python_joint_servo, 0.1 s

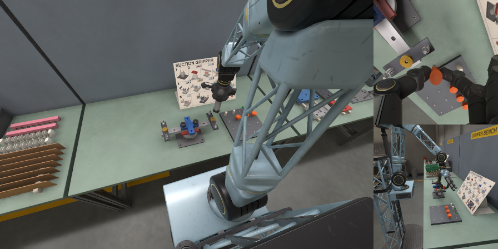R joints -3 5 -21 132 1 40 18, 484 -142 165, 5 -4 -100, 80 -60 6, 11, tips 0 -19 174, 30 102 174, 0 15 176, -30 105 172. Torso joints 463. Base. Head -17 54. Camera 10 182 755, 56 -17 -81, -29 -96 0
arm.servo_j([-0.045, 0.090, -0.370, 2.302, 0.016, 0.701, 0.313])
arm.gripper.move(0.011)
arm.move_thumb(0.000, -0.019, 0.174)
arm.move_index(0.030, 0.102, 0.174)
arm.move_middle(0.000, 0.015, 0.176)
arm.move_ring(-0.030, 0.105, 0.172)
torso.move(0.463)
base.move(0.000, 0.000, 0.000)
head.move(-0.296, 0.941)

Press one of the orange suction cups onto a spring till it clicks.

arm.servo_j([-0.089, 0.056, -0.341, 2.288, -0.004, 0.755, 0.398])
arm.gripper.move(0.000)
arm.move_thumb(0.000, 0.001, 0.165)
arm.move_index(0.030, 0.108, 0.170)
arm.move_middle(0.000, -0.015, 0.160)
arm.move_ring(-0.030, 0.109, 0.170)
